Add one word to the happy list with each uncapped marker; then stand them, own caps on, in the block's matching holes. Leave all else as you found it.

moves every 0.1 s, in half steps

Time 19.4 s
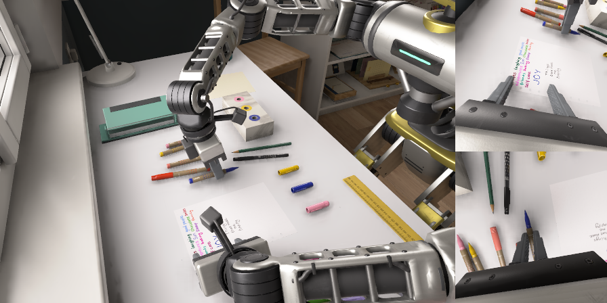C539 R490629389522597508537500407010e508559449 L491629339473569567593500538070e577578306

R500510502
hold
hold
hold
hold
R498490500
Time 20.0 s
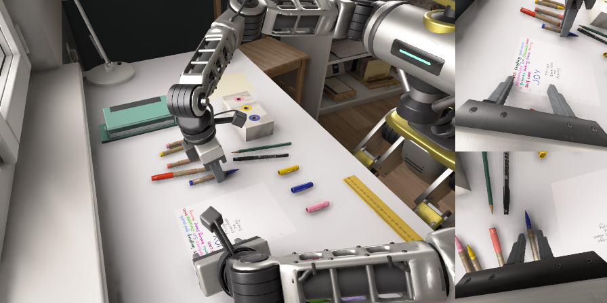C539 R490630390522597509536500407023e508560449 L491629339473569567593500538070e577578306

R498478500
R496468504
R491464511500498500497
R477474530500496498500
R460488552500496498500
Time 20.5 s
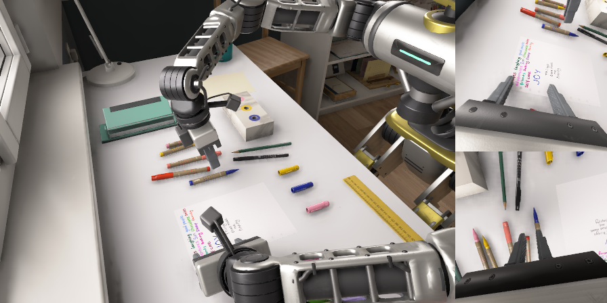C539 R486622394522597509538500408020e507557451 L491629339473569567593500538070e577578306

R442494572500494498500
R433494583500492500496
R435496580500492500500e497498530
R445498569502494498500
R463496544502496500500
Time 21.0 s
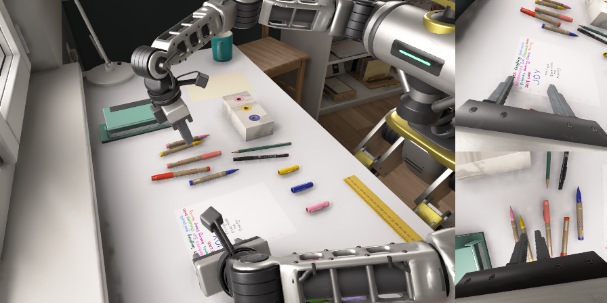C539 R471621414522597511543500410016e507557460 L491629339473569567593500538070e577578306

R481500524
R493500507500498500500
hold
R500500498
hold
R500502500
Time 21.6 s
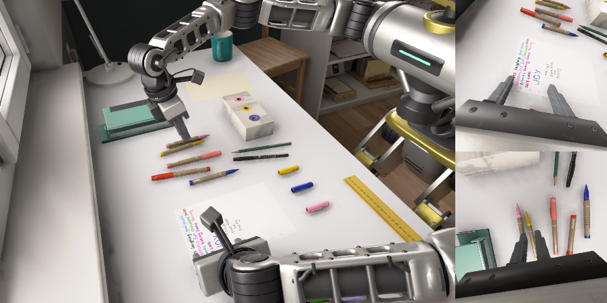C539 R469621416522597511545500411016e507557461 L491629339473569567593500538070e577578306

R500510500
R500518500
R500528498
R500534498
R500530500
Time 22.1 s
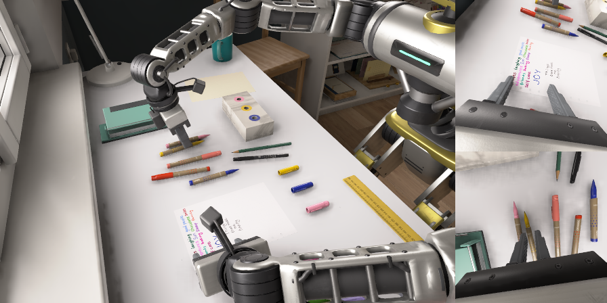C539 R469627416522597511545500411016e506560461 L491629339473569567593500538070e577578306

R498522500
R498516500
R500512500
R500506500
R500502500500500500483
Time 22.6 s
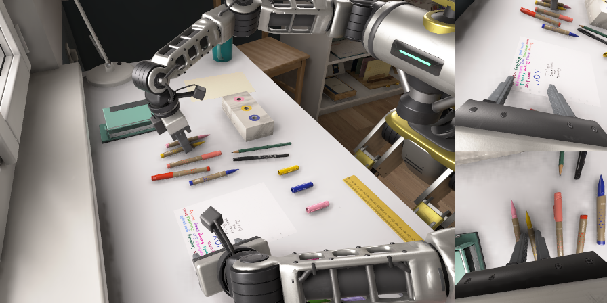C539 R469630416522597511545500411016e506562461 L491629339473569567593500538070e577578306

hold
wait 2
R498498500
R498488500
R500474496500500502500
R504452482495498508500
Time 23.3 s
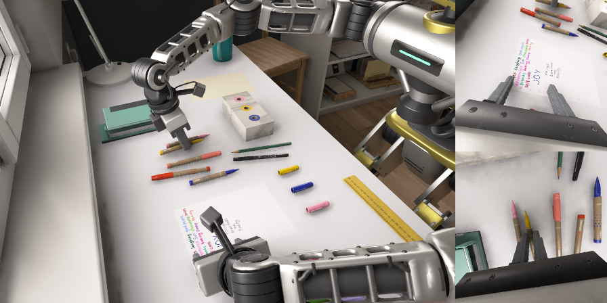C539 R469627416522597511545500411010e506561461 L491629339473569567593500538070e577578306

R506438464490498517500
R514452429481494532500
R519476397471492545500e508462519
R523488380464490555500
R524490372462490558500
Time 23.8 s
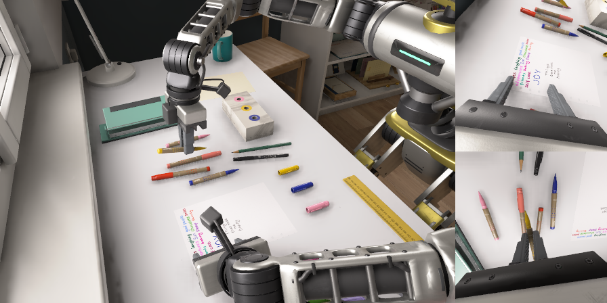C539 R473617394488599491550498414010e508551465 L491629339473569567593500538070e577578306

R524490370462490558500
R526490370462490558500
R528488370462488558500
R529488374464488557500
R525500398469490547500
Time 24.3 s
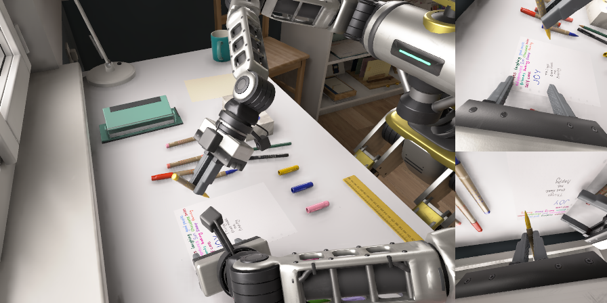C539 R481614360443570457560499420010e509549451 L491629339473569567593500538070e577578306

R518512425476494534500
R508516459486496519500
R502514482495498508500
hold
hold
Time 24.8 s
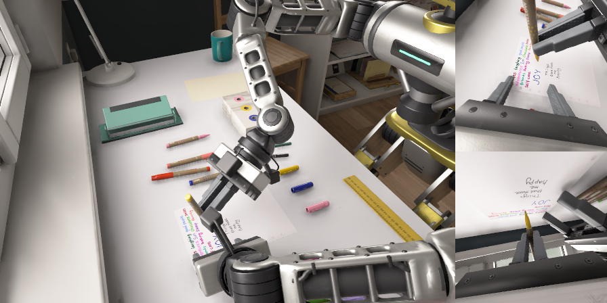C539 R483616349435554447563500422010e509557443 L491629339473569567593500538070e577578306

hold
R500510500
R500518500
R498516500
R498508500
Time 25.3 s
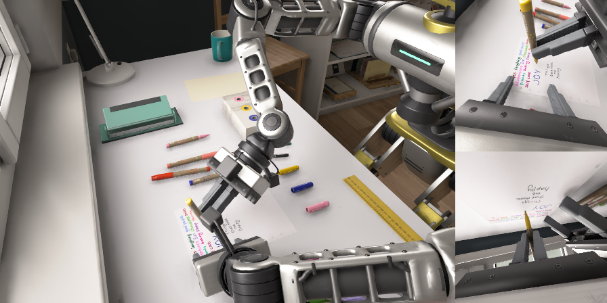C539 R483619349435554447563500422010e509558443 L491629339473569567593500538070e577578306

R498504496
R501504494
R503504492500500500500
R507504493
R508504497
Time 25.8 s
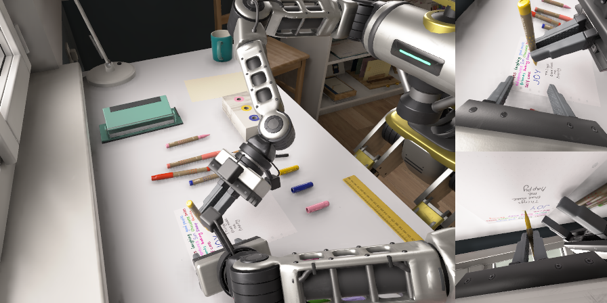C539 R484619348434554447563500422010e509559441 L491629339473569567593500538070e577578306

R508504501
R505504509
R503504514
R503504512
R505504509
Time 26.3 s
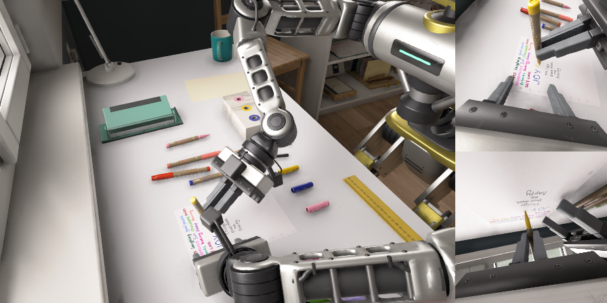C539 R485619350435554447563500422010e509559443 L491629339473569567593500538070e577578306

R506504503
R506504497
R507504491
R503502488
R501500492
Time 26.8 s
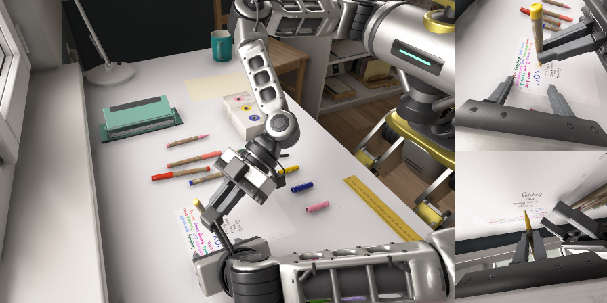C539 R486619349435554447563500422010e509558442 L491629339473569567593500538070e577578306

R496496500
R485494506
R475496511
R479504508
R494508501
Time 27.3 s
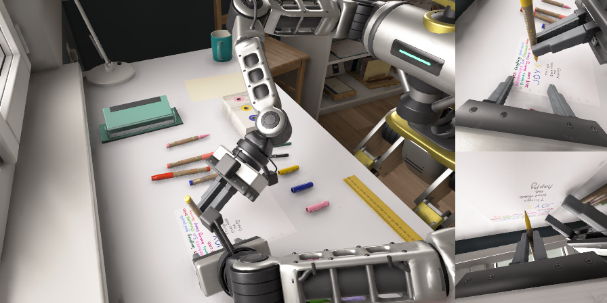C539 R483618350435554447563500422010e509558444 L491629339473569567593500538070e577578306

R506508503
R512504505
R514504505
R512502505
R508498503
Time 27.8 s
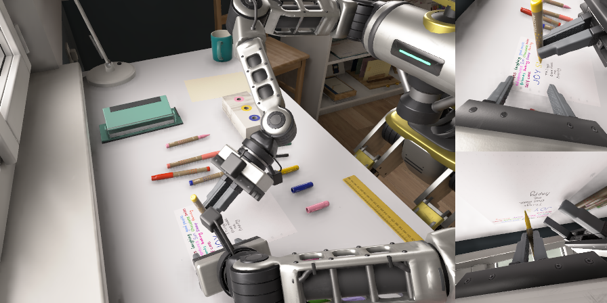C539 R486619351435554447563500422010e509558444 L491629339473569567593500538070e577578306

R502496502
R486494503
R474498503
R480504502
R494510499
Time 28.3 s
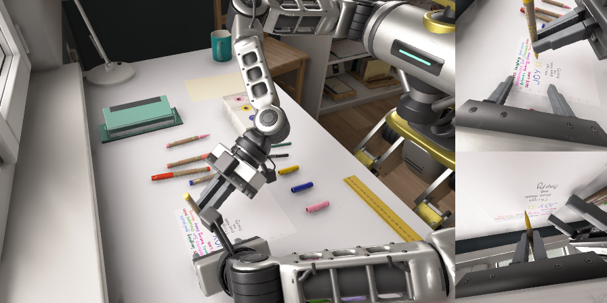C539 R482619352435554447563500422010e508558446 L491629339473569567593500538070e577578306

R502508498
R508504497
R513504493500500500500
R513504493
hold
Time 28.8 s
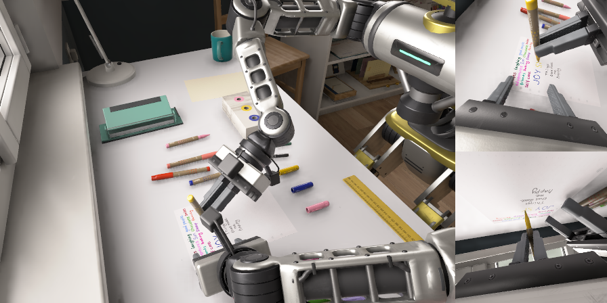C539 R484619351434554447563500422010e509559444 L491629339473569567593500538070e577578306

hold
R502504504
R503504508
R505504513
R503502512
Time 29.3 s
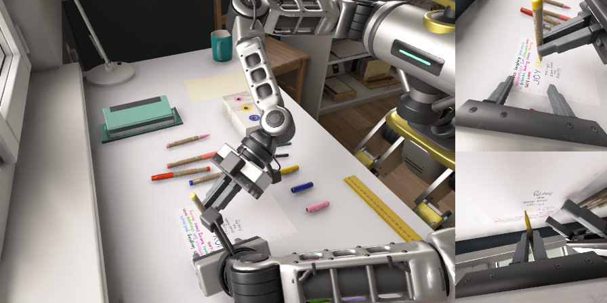C539 R485619353434554447563500422010e508559445 L491629339473569567593500538070e577578306

R501500508
R498496502
R486494499
R476496497
R482504498
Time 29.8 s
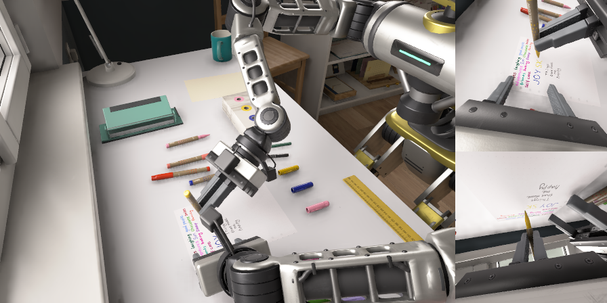C539 R482618353435554447563500422010e508558447 L491629339473569567593500538070e577578306

R494510499
R503508506
R509502511
R507498509
R500496504
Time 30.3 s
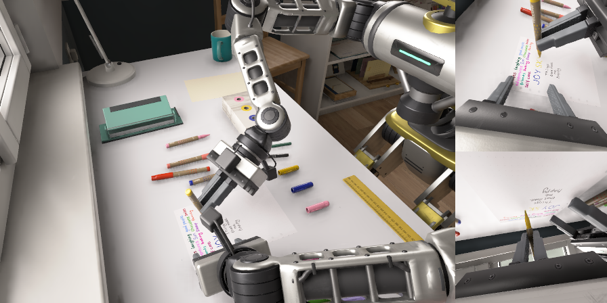C539 R483619355434554447563500422010e508558448 L491629339473569567593500538070e577578306

R492496501
R488498503
R490504501
R496508500
R506508499
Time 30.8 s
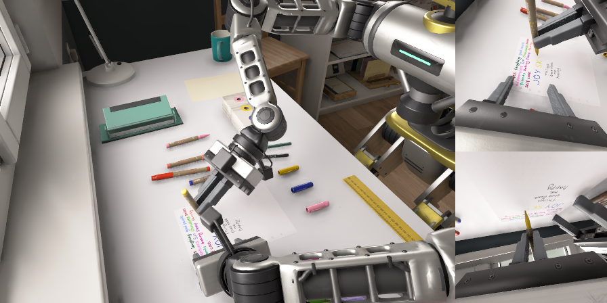C539 R481619355434554447563500422010e508558448 L491629339473569567593500538070e577578306

R514504497
R516504500
R516502502
R510498503
R504492502
